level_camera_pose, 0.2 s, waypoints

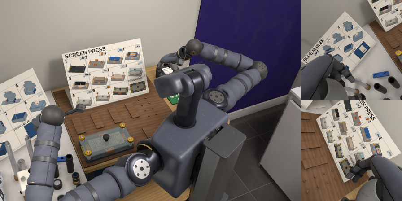R 156 1067 1323, 0 100 1, -89 -1 47, 38, tips 15 20 124, 24 73 125, 7 73 125, -10 40 66, -22 39 60. L -286 990 846, 0 100 0, 54 0 -84, 14, tips 15 -27 124, 15 -67 125, 6 -43 74, -10 -40 66, -21 -39 60. Base. Camera 1311, 5 68 73, 100 -7 0
R539767581500600501411499547038t500500500i500500500m500500500r500500500l500500500 L429748461500600500554500416014t500500500i500500500m500500500r500500500l500500500 B500500500

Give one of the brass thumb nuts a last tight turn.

done
